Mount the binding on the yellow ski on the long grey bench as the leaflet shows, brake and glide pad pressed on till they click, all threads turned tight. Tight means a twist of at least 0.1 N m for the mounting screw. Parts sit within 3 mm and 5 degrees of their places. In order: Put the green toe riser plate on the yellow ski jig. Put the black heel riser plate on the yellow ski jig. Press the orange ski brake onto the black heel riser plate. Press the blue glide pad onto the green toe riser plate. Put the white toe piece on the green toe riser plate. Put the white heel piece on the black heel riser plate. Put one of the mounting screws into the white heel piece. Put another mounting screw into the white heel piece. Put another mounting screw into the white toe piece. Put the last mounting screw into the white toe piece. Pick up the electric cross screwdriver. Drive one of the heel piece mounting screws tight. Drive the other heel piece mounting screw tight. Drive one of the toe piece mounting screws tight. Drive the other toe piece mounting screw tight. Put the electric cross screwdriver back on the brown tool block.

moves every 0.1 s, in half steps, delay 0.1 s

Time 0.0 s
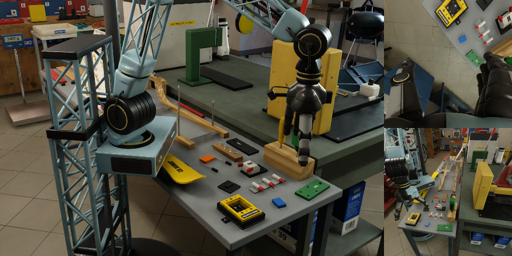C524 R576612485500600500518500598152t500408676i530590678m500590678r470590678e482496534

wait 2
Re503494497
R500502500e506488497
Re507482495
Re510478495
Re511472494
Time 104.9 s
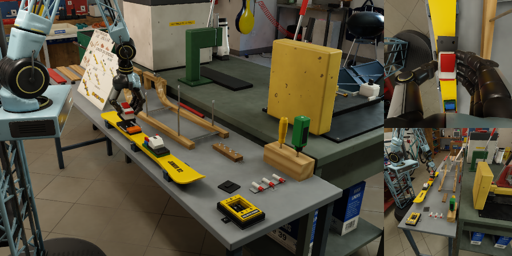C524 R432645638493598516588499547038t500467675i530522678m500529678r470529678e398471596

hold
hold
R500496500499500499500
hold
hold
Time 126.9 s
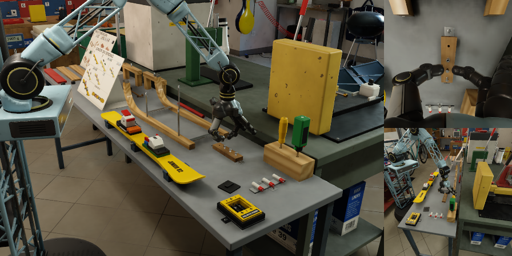C524 R536663598500600500585500553016t500479658i530621660m500518660r470625657e455512594

R499506501
R499520504
R500530506501498501500i500503497
R500530503
R500522500i500503497
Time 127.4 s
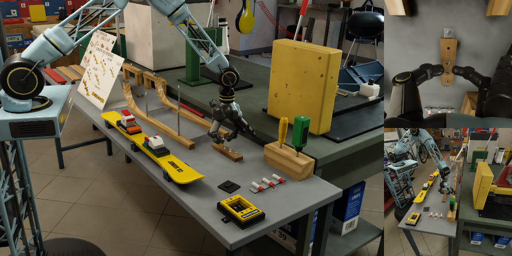C524 R536666599500600500584500554016t500479658i530619662m500518660r470625657e456514594

R497520500i500503497
R499516501i500506494
R500508500
hold
hold
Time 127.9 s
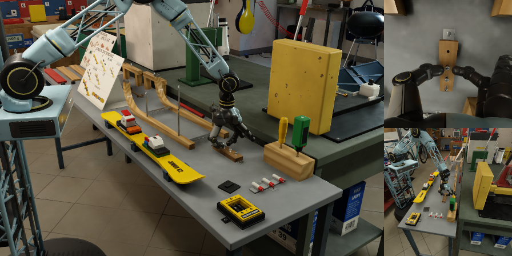C524 R536671599500600500584500554016t500479658i530618663m500518660r470625657e458517594

hold
Rt500502500m500498500
Rt500505500m500495500
Rm500495500
Rt500504500m500495500
Rt500504500m500495500
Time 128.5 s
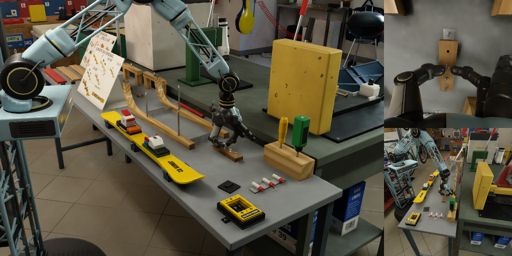C524 R536671599500600500584500554009t500483658i530619662m500515660r470625657e458517594

Rt500504500m500495500
Rt500499499m500499499
Rt500501498i500505496m500496497r500499501
R500500500t500502498i500502498m500495497r500496503
R500492500i500499501m500496498r500494505
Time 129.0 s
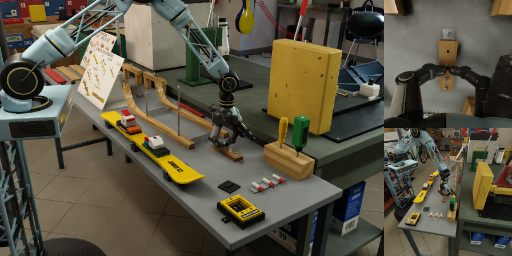C524 R536670599500600500584500554004t500484658i530619662m500511660r470624657e458517594

R500486500t500503498i500497502r500494505
R499482499i500498501r500492506
R499484499i500498501r500493505
R500482500i500495504r500494504
R500482500i500493505r500495504
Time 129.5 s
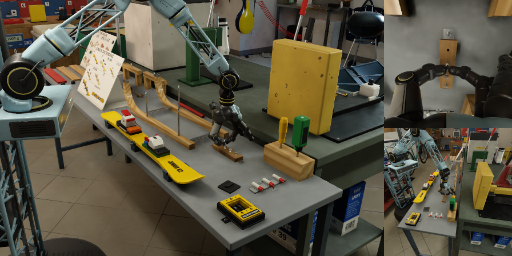C524 R536668599500600500584500554003t500485658i530616664m500511659r470614665e457515594

hold
Rt500503499i500498501m500496498r500496502
Ri500497501m500495498r500499500
Rt500504498i500496503m500494497r500498501
Ri500493504m500493497r500493504
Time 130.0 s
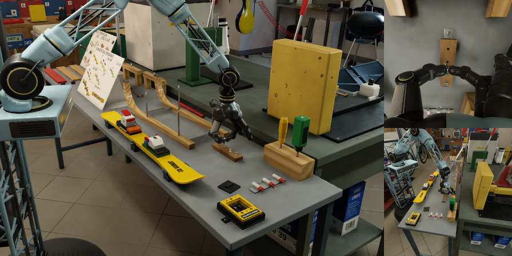C524 R536665600500600500584500554002t500485657i530609669m500511660r470608670e456513593

R500478500t500505498i500492504r500492505
R500444500i500495503m500492496r500493504
R494410503i500494503r500495503
R483394506500498500500
R467396515
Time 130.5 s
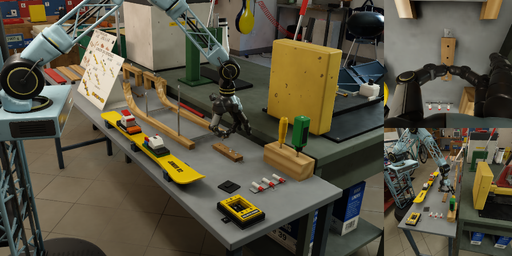C524 R536656600500600500584500554001t500487657i530600674m500511661r470600674e452508593

R449406523499496501500t500503499i500497501e430432508
R429422532
R415438539499496501500
R404456539499496501500
R398470542
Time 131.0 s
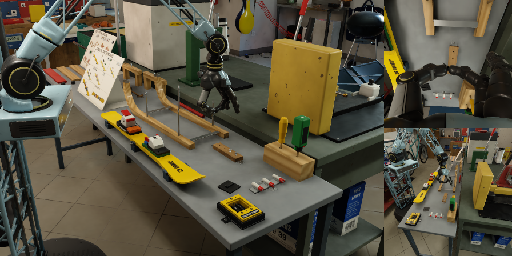C524 R522634606501600500583499556001t500487657i530595676m500511661r470598675e434490593

R397480546500496503500
R397484546500496503500
R396486545500496500500m500491494
R394488544499496501500
R394488546499496501500
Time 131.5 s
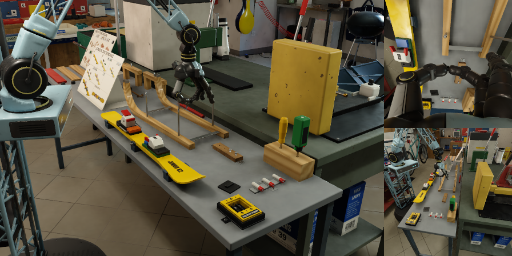C524 R496628617501600500581499559001t500487657i530595676m500511661r470598675e416479594

R397490546500496503500
R397488546501496501500
R397488546501496501500
R396488548499496501500
R397488549499496501500
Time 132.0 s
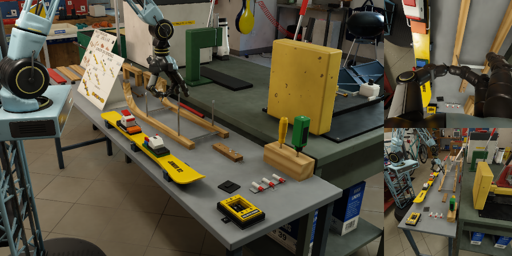C524 R467625630501600500578499562001t500487657i530595676m500511661r470598675e396470593

R399490551500496503500
R400492552501496501500
R400502552500496503500e455490507
R400512552499496501500
R404530545499496501500
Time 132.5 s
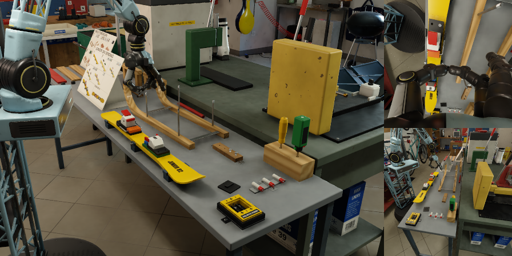C524 R444624641501600500576499564001t500487657i530595676m500511661r470598675e386467593

R411550535501496501500
R424574520501496501500
R447592511
R469600504t500502500m500490493
R486596498501498501500
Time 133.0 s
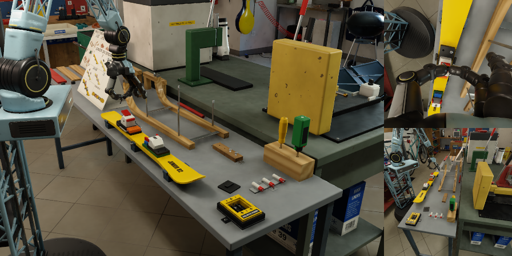C524 R424638649501600499574500567001t500487657i530595676m500511661r470598675e385470604

R496572496
R500536497
hold
hold
hold
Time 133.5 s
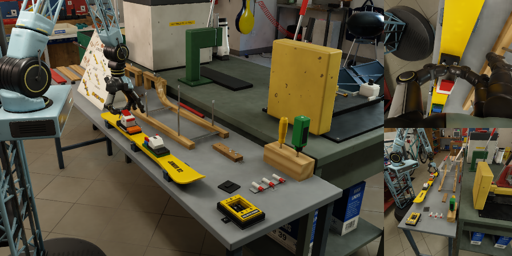C524 R422653649500600500574500567001t500486657i530595676m500511661r470598675e393477615

R500508503
R500516506
R502518507
R502512504
R503506500
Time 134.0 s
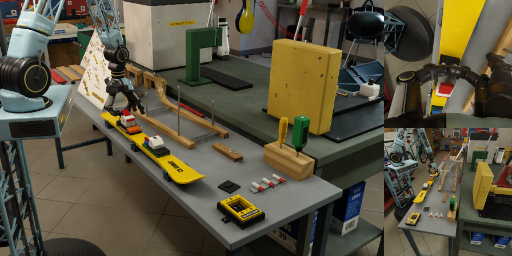C524 R422655650500600500574500568001t500486657i530595676m500511661r470598675e394479617

R503506497
R501508499
R500508500
hold
hold
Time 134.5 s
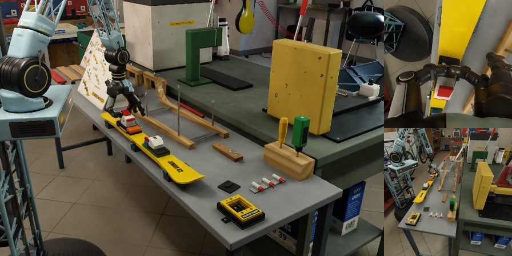C524 R422657650500600500574500568001t500486657i530595676m500511661r470598675e396480618

hold
hold
R497500497505500494500
R493500493511500488500
R490500490514500485500
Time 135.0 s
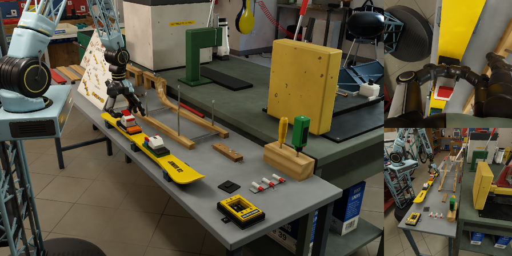C524 R423658650501600501574498567001t500486657i530595676m500511661r470598675e395480618

R490500490515500484500
R493502493514500485500
R493502493511500485500
R494506495507500490500
R497510497
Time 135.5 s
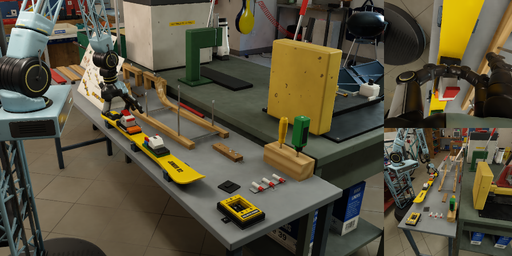C524 R421658648514598512572481566001t500486658i530595676m500511661r470598675e390478618

hold
hold
hold
R497502497t500501500m500492495
R499500499m500497498
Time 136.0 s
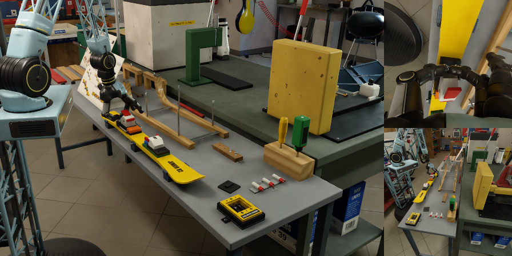C524 R421658648516598514572479566001t500487657i530595676m500511660r470598675e390479619

R499500499t500499500m500501500
hold
Rt500498500m500501500
Rm500501500
Rt500496500m500503500
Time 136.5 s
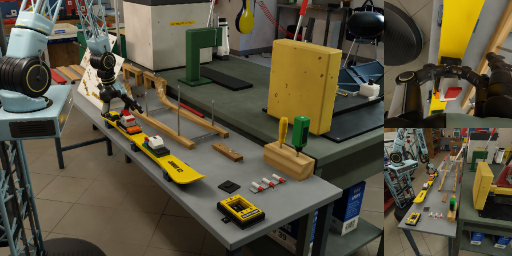C524 R420658648516598514572479566004t500486657i530595676m500513660r470598675e389479619

Rt500495500i500510495m500507500r500509495
Ri500517491m500506500r500515491
Ri500517490m500503500r500516490
Ri500516489r500514490
R500500500497500503500t500499501i500514490r500512491
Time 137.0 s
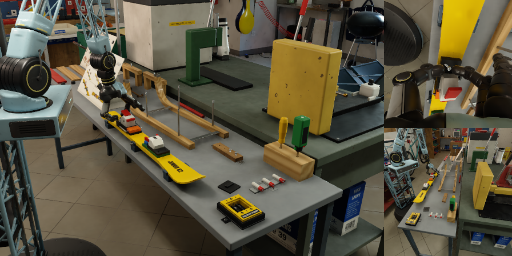C524 R420658648516598514572479566015t500481657i530609669m500519660r470611668e389479619

R499498499493500507500i500511492r500509492
R500496497492500512500i500506495r500506495
R500496497493500510500
R500498497i500502498
R494498497
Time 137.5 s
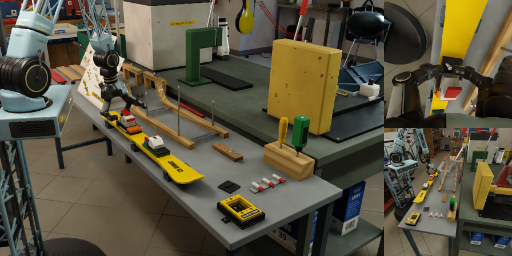C524 R420658647510599509573486567016t500480658i530622659m500519660r470625657e392478617

R493500496
R496500496
R496500496
R494500497
hold
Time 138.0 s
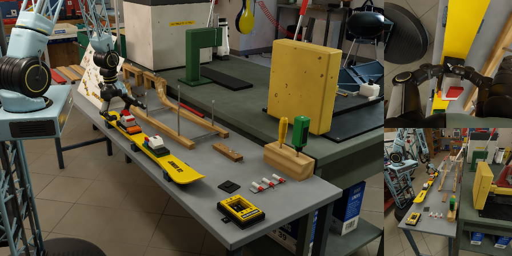C524 R419658647509599509573487567016t500480658i530623659m500519660r470625657e391478617

R503500503
R506500503
R504500501
hold
hold
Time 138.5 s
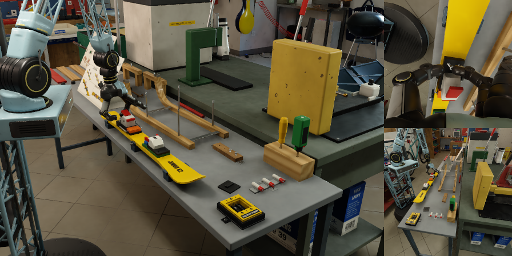C524 R419658647509599509573487567016t500480658i530623659m500519660r470625657e391478617

R504500504
R509500505
R509504505
R506506503
R500506500
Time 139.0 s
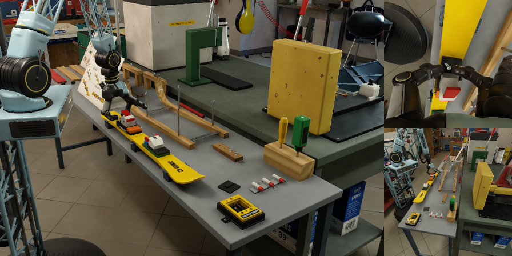C524 R421658648509599509573487567016t500480658i530623659m500519660r470625657e392479617

R496502499
R493500496
R493500496
R494500495
R496498496
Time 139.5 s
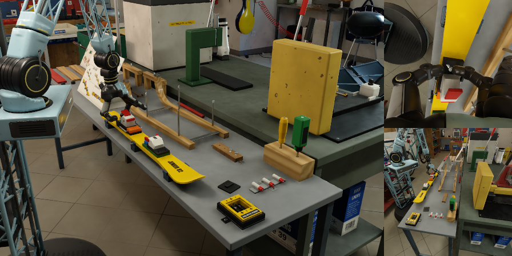C524 R420659647509599509573487567016t500480658i530623659m500519660r470625657e392479618

R496498496
R494500497
hold
R499500499
hold
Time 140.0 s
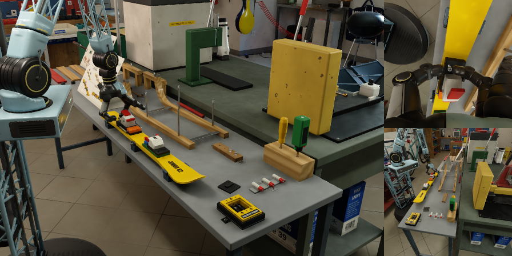C524 R418659647509599509573487567016t500480658i530623659m500519660r470625657e391479618

hold
hold
hold
R503498500496500504500
R504498501492500509500
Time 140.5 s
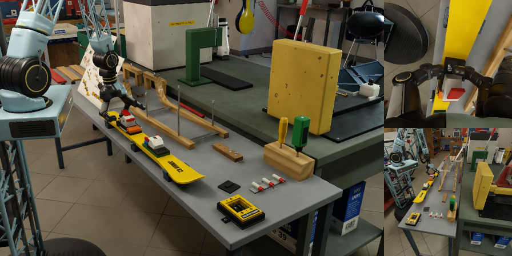C524 R418659647509599509573487567016t500480658i530623659m500519660r470625657e392479617

R507498504490500510500
R506496503490500510500
R507496501492500509500
R506496500493500507500
hold
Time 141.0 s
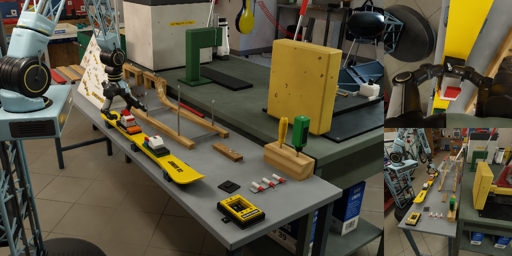C524 R420658647501600501574498568016t500480658i530623659m500519660r470625657e394479617

hold
hold
hold
R504500501
R509500503
R510502504
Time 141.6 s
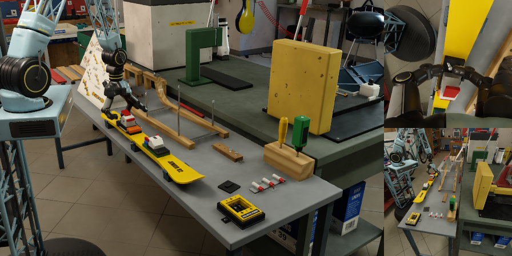C524 R420658647500600500574500568016t500480658i530623659m500519660r470625657e395480617

R510502504
R507500504
R507500504
R506500503
R506500503
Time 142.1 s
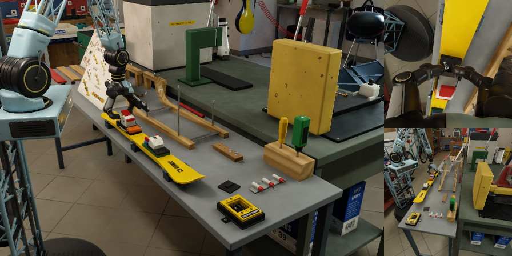C524 R422658648500600500574500568016t500480658i530623659m500519660r470625657e396480618

R503500503
R503500503
hold
Rt500500499
hold
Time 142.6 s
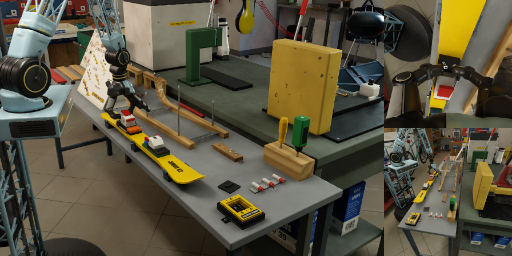C524 R423658649500600500574500568016t500479658i530623659m500519660r470625657e397481618

hold
hold
hold
hold
hold
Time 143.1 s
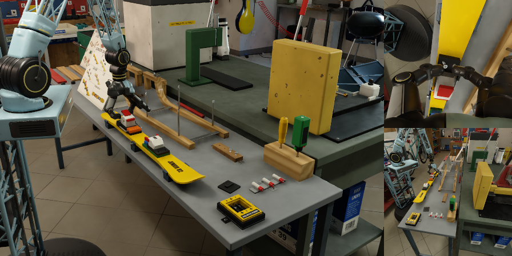C524 R423658649500600500574500568016t500479657i530623659m500519660r470625657e397481618

R496502499
R490502496
R488504495
R491502495
R491500495
R493498496
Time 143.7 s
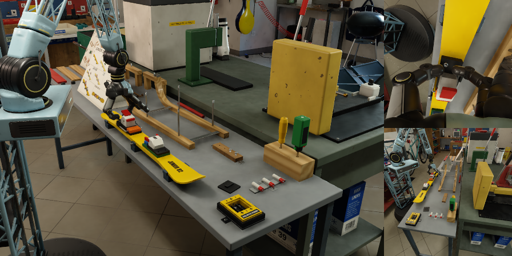C524 R422659648500600500574500568016t500479657i530623659m500519660r470625657e396481618

R493498496
R496500496
R496500496
R496500496
hold
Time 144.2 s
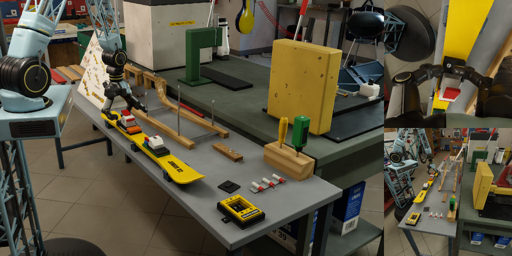C524 R420658647500600500574500568016t500479657i530623659m500519660r470625657e395480618

hold
hold
R500480500
R500458500
R506430497
R515414492
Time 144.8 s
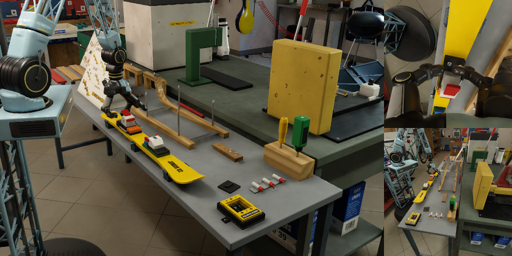C524 R420655647500600500574500568016t500480657i530623659m500519660r470625657e393478615

R539408484
R560414474
R583434463497500500500
R599456455
R607480452
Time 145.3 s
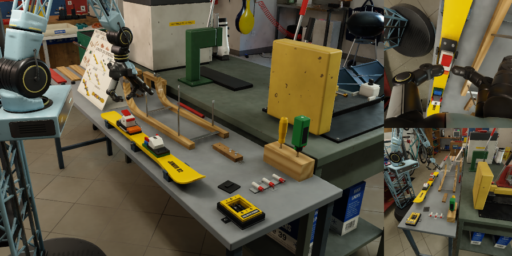C524 R431634642500600500573500568016t500480657i530623659m500519660r470624657e386468597

R610494449e544510497
R610502449500500500500e550514502
R610504449500498500500
R610504449
R608504448
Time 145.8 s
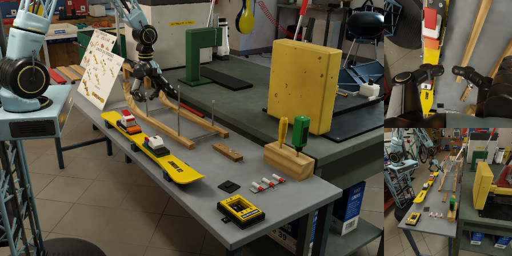C524 R458632630499600500573501568016t500480657i530623659m500519660r470624657e398471594

R609504451
R609504451
R609506451
R607504449
R607504449500498497500
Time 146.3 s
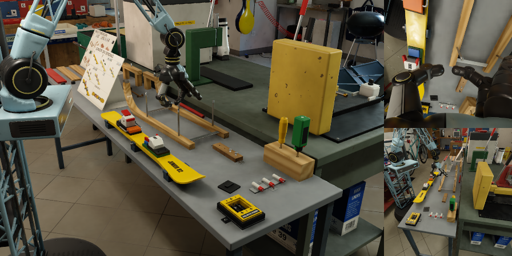C524 R485633617499600499573501569016t500480657i530623659m500519660r470624657e414477593

R608504448
R610506449e562538492
R609506451
R607512452
R606522451
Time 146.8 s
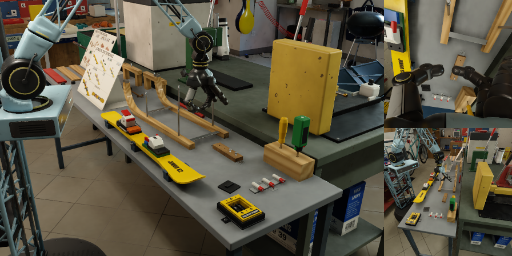C524 R513634605499600499572501569016t500480657i530623659m500519660r470624657e430486590

R601540452
R592556457501498499500
R574578465
R556594472
R532600486
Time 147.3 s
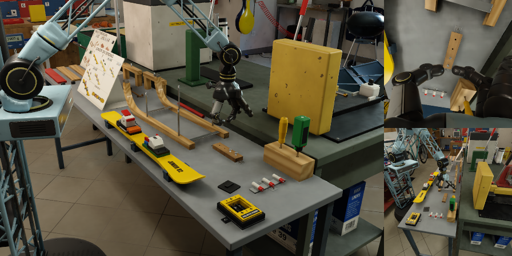C524 R537645593499600500572501570016t500480657i530623659m500519660r470624657e449502586

R514590494
R501556499
hold
hold
R499498501499500499500
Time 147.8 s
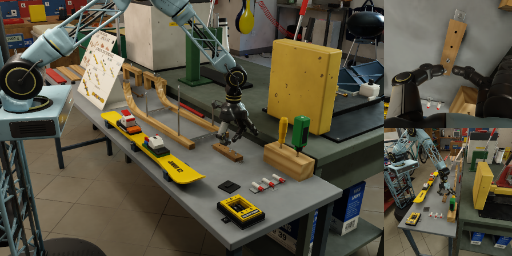C524 R541663591499600500572500570016t500480657i530623659m500519660r470624657e458513585

hold
hold
R499514501
R499526504500498500500
R500532506
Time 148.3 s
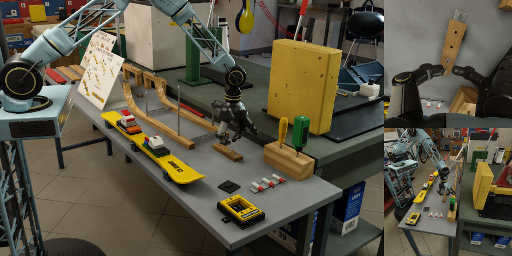C524 R541663591500600499572500570016t500480657i530623659m500519660r470624657e458514586

R500526503
R500522500
R500518500
R500510500
R500504500501500499500
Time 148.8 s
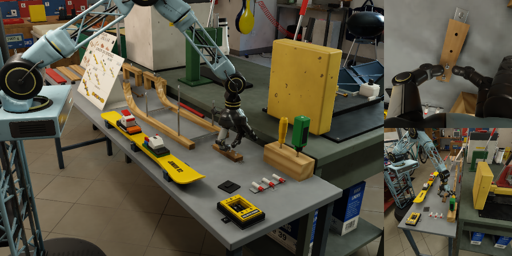C524 R541670592500600499571501570016t500480657i530623659m500519660r470624657e461518587

hold
hold
hold
R499498499
R500498497
R500498497501500501500e500500506
